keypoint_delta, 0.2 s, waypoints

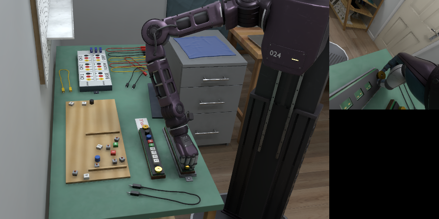R 144 853 975, 0 100 0, 58 -1 -82, 10, tips 12 23 104, 13 53 106, 5 37 56, -9 34 50, -18 33 46. Base. Camera 896, 4 54 84, 100 -7 0

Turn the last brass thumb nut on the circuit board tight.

R500500500515500495484501504t503514496i502485495m500500499r500501499l500500499 B500500500
